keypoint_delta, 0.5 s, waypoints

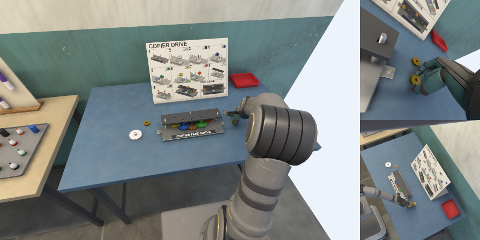R 269 561 524, 0 100 0, 31 0 95, 23, tips 12 21 104, 20 57 105, 6 55 105. Base. Head -9 47. Camera 573, 0 73 69, 100 0 0

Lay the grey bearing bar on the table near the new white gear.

R490445499490500468511500533t500482500i500520500m500521500 B500500500 E499499
